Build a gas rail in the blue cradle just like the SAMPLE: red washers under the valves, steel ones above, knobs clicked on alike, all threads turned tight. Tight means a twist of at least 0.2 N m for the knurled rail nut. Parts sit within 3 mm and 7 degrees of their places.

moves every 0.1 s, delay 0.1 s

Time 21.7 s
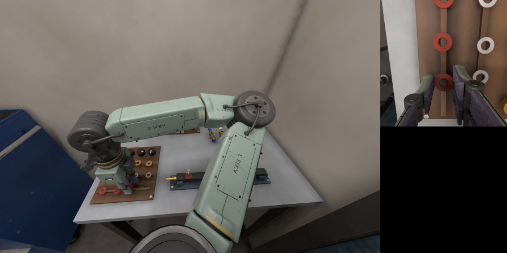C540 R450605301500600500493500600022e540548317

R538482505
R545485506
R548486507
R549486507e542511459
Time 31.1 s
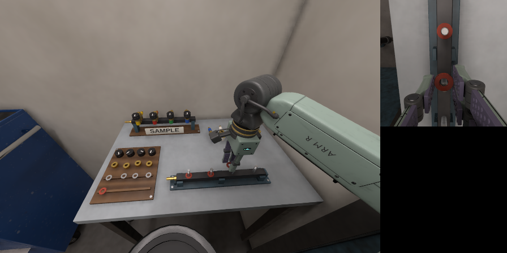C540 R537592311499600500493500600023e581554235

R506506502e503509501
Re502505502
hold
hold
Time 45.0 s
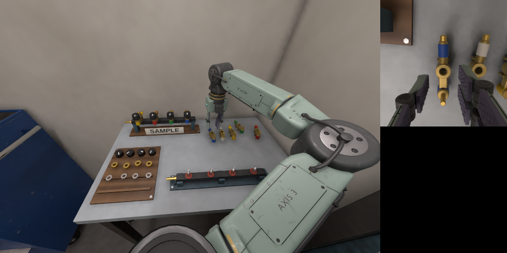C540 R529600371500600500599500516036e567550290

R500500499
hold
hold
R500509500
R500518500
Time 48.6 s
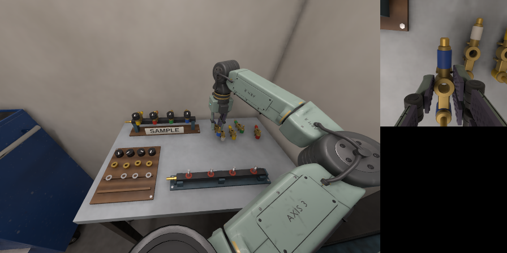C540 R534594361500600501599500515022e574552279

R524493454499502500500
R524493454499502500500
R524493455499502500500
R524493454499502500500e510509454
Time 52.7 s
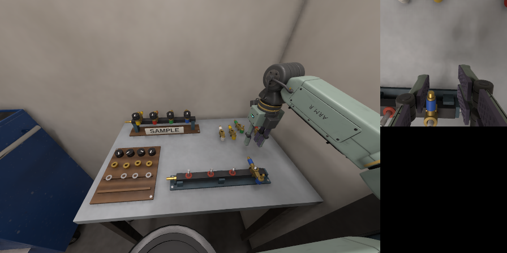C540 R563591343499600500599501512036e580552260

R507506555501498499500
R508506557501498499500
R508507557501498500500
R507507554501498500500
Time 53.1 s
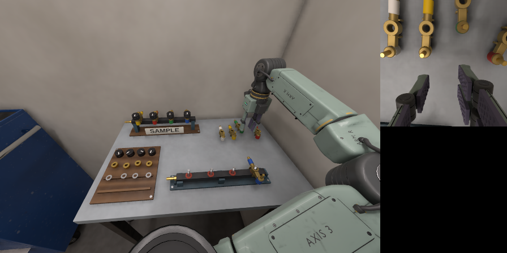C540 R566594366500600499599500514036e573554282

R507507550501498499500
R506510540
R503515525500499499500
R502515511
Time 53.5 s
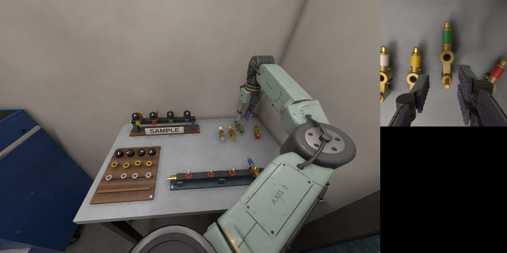C540 R569597385499600500599501516036e564556298

hold
hold
hold
hold
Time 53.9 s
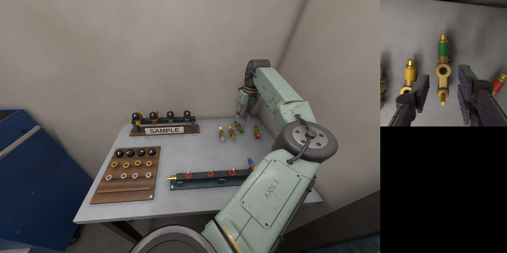C540 R569600387500600500599500517036e564557299

R499509501
R499518502501500500500
R500522501
R500520500
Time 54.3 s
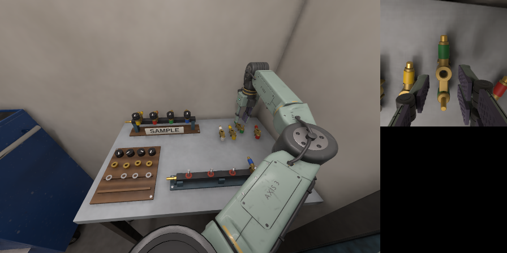C540 R569604387500600500599500517036e565560298

R500518500
R500516500
R500510500
hold
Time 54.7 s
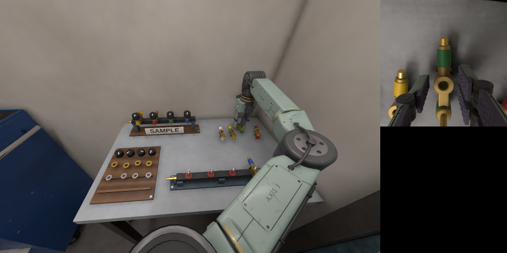C540 R569612387500600500599500517036e567563297

hold
R500499500500500500480
hold
hold
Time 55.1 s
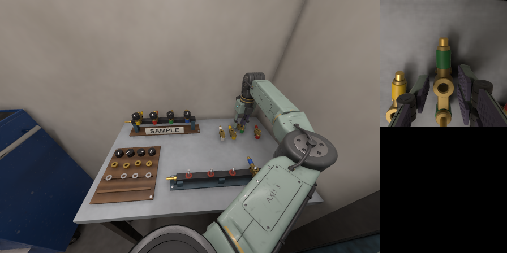C540 R569612387500600501599500517029e567563298

hold
hold
hold
R500500500500500500492
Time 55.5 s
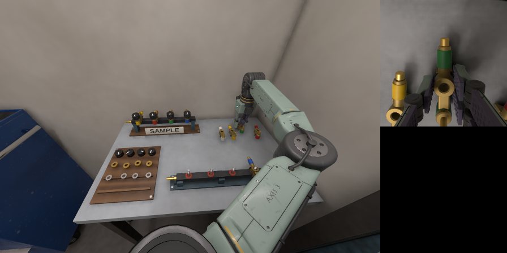C540 R569612387500600500599500517023e567563298

hold
hold
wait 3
R500491500
R499481499
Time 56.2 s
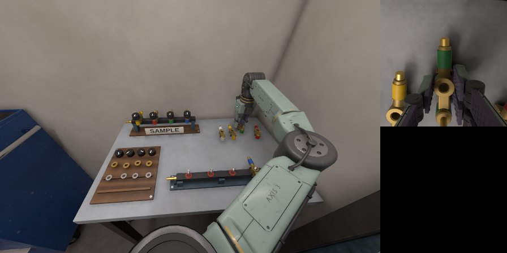C540 R569612387500600500599500517022e567563298

R496470491
R493465481500501500500
R489469469
R484477459500501500500
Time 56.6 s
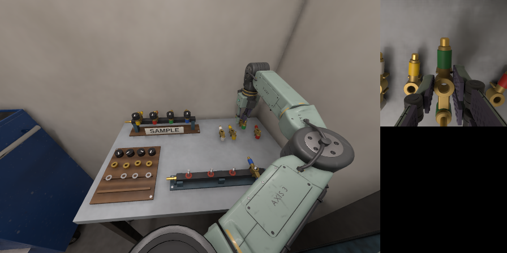C540 R566598380500600501599499516022e569556291

R482486454499502501500
R482490453499502501500
R481492451499502501500
R481493452499502501500
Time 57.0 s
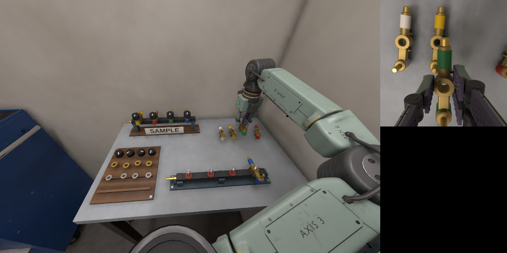C540 R558594360500600501599499513022e576552273

R481493451499502501500
R481493452499502500500
R481494452499502500500
R481494451499502501500
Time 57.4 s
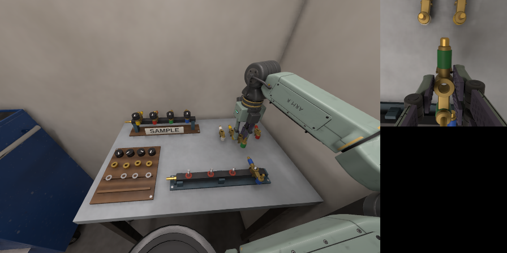C540 R550591339501600501599499510022e579550255

R481494452499502501500
R481495452499502501500
R483498457
R486501463499501501500e501508473
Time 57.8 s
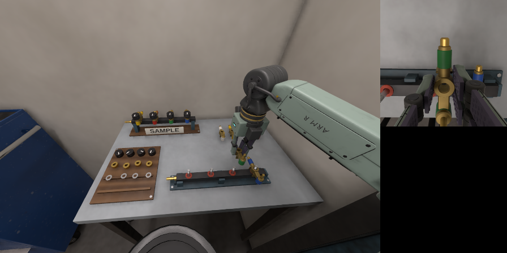C540 R542590319501600501600499508022e580549239

R490506475e505517486
R494510487e508523498
R498508496e506517503
R500503499
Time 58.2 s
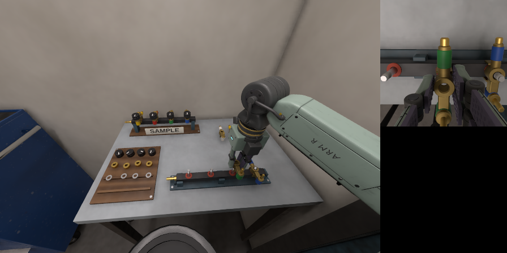C540 R539593312500600501600500507022e582557236

hold
hold
R499503500501500499500
R498508500502500498500
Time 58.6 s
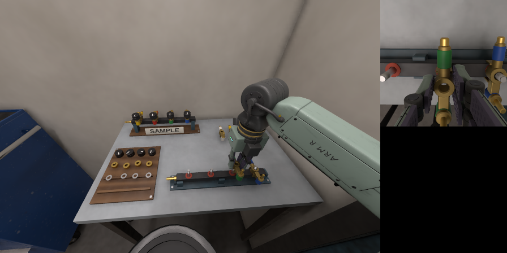C540 R539593312500600501600500507022e582557236

R499512500
R500515500501499500500
R500515500
R500514500e504516502
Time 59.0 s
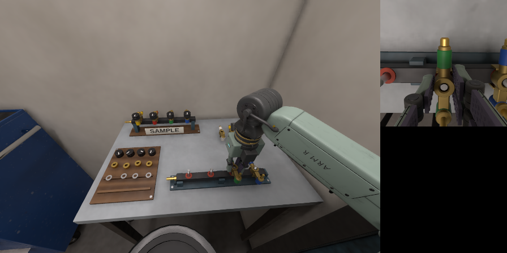C540 R539600312501600503600498508022e583561235

R500508500e503513504
Re502507502
hold
hold
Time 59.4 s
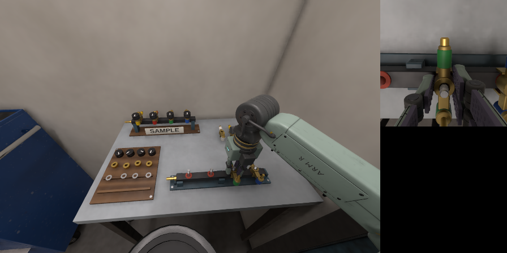C540 R539602312501600503600498508022e584565236

R500500500500500500510
hold
hold
hold
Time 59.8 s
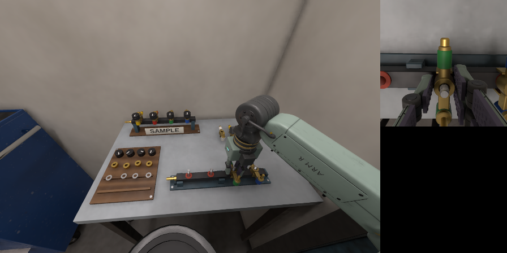C540 R539602312501600503600498508033e584565236

hold
hold
R500495500e498491498
R500486500e496483497
R500476500
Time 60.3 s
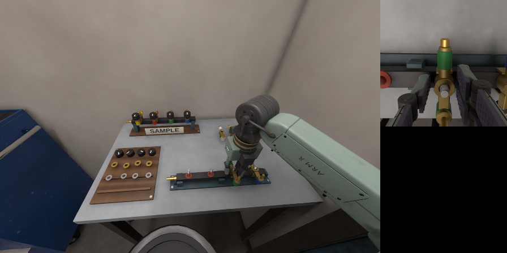C540 R539601312501600503600498508033e583561235

R501469501
R503473504500501500505e495481502
R506485507e492477499
R512495515500502499500e494482503
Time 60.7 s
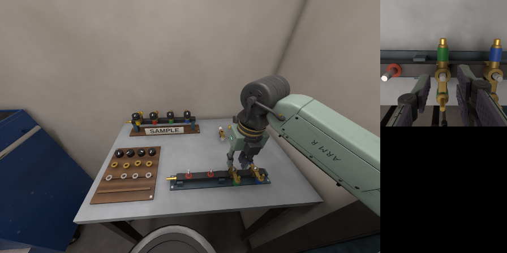C540 R540590313501600503600498507037e580553235

R520500525500503499500e497489513
R526503534499505499500
R531505540499506499500
R532506542500507498500
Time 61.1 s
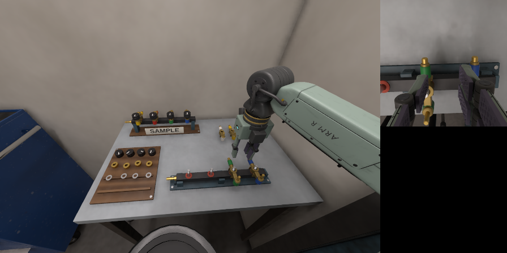C540 R549590325503600501600497502038e580549244

R534506543500507498500
R533505542500507498500
R534505543500507498500
R534505543501507497500
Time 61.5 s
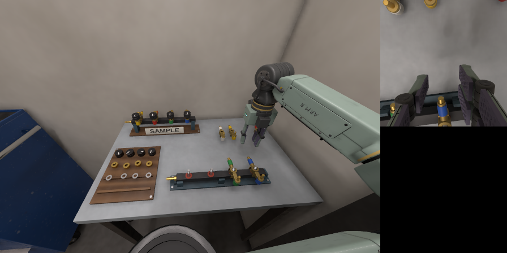C540 R563592343504600500600496492038e579549259

R533506543501507497500
R533506543500507498500
R533506542500507498500
R533505541500507498500
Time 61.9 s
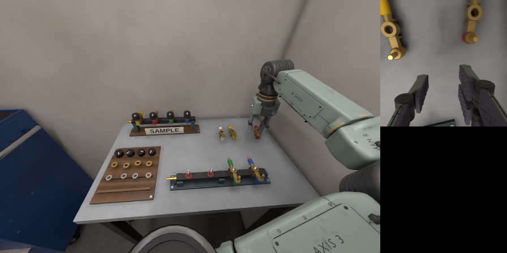C540 R577594361506600499598494481038e575551276

R529506538500506498500
R522509529501505498500
R513513517
R506512508
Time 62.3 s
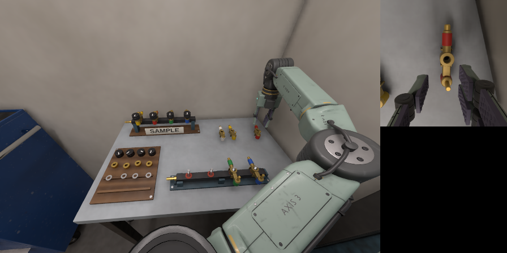C540 R588597375507600498596492473038e569554289

R502507503500500499500
hold
hold
hold
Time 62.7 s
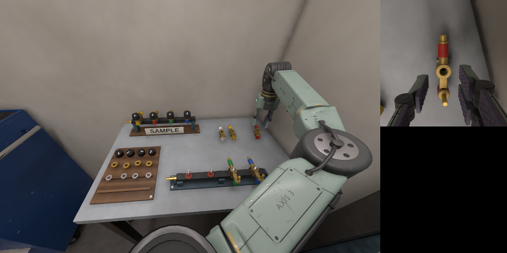C540 R589600376508600498596491473038e569555290

hold
R500509500
R501518500
R502522500
R502520500
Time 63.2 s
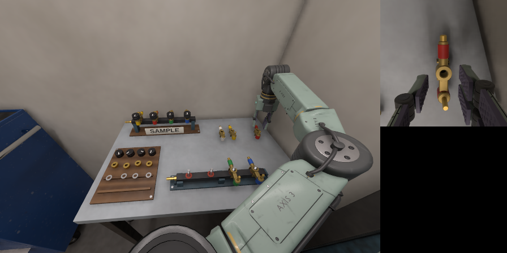C540 R589604376508600498596491473038e571558289

R501518500
R501516500
R501510500
hold
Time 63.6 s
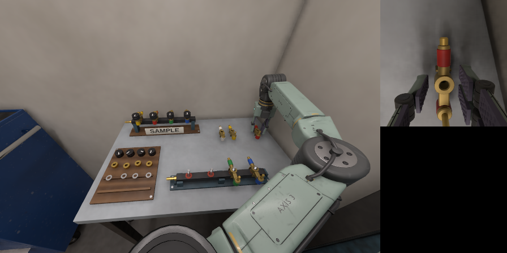C540 R590612376508600498596491473038e572561289

hold
R500499500500499500478
hold
hold
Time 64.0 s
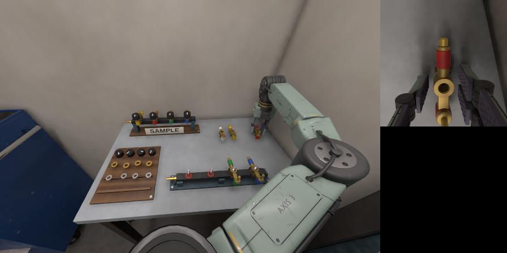C540 R590612376508600498596491474034e572561289

hold
hold
hold
R500501500500500500492
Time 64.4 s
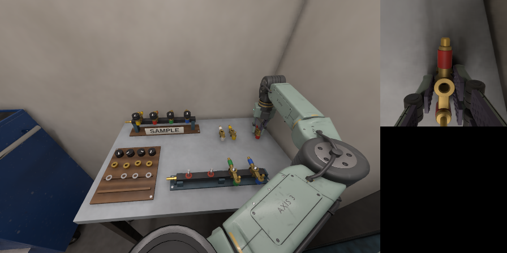C540 R590612376508600498596492474023e572561289

hold
hold
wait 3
R499491499
R496482497
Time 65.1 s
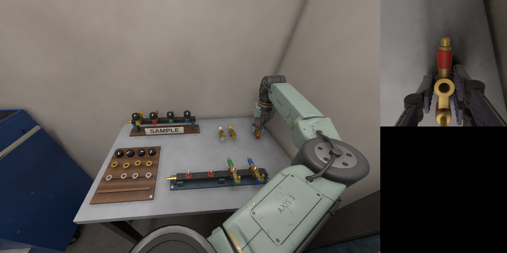C540 R590611376508600498596492474022e572560289

R488474490500499500500
R479473481500497500500
R471475473500496501500
R466480467500495502500
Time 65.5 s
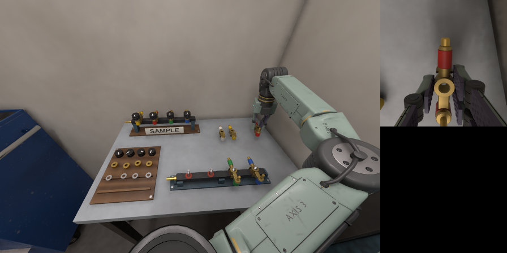C540 R581601369508600499597492477022e574554280

R464483465500495502500
R463485464500495502500
R462487464499495502500
R461489464499494502500
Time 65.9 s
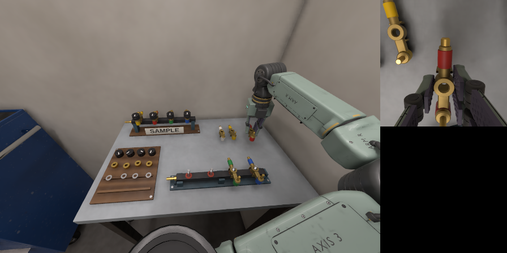C540 R566595354507600500599493485022e577549266

R462491464499494503500
R461492464499495503500e504499476
R461492464499495502500
R461492465500494502500
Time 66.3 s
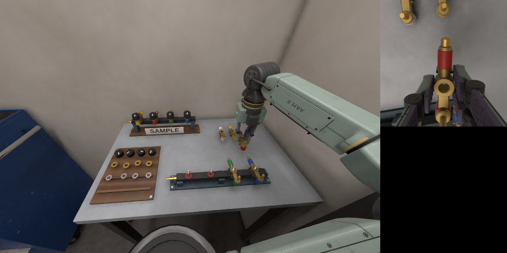C540 R549591339504600500600496493022e579548255

R461493464500494502500
R461494463499495502500
R461495463499495503500
R462497465499494503500
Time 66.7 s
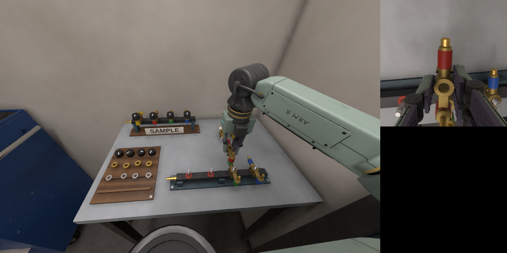C540 R535589325503600501600497499022e579546249

R464499467499494502500
R470501473499496502500
R479506482
R489510490500498501500
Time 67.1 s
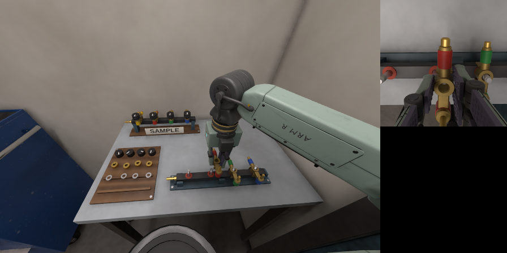C540 R520591311500600501600499506022e578546244

R496508496
hold
hold
hold
R499503501497500501500
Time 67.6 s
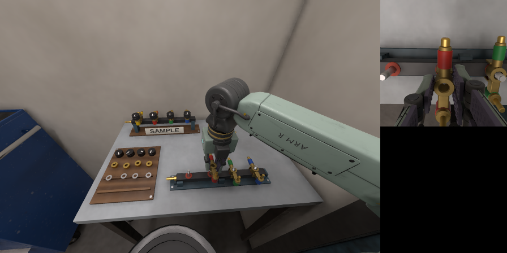C540 R519593310500600501600500508022e579547244

R498507502495499501500
R498512501
R499515500
R500516500
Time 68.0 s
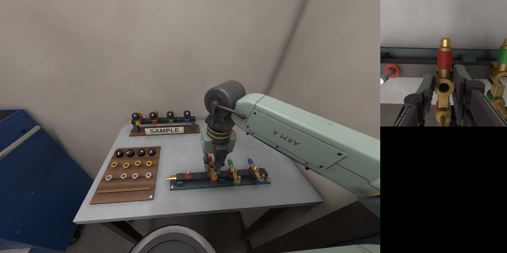C540 R519597311499600496600501509022e579548246

R500514500
R500508500
hold
hold
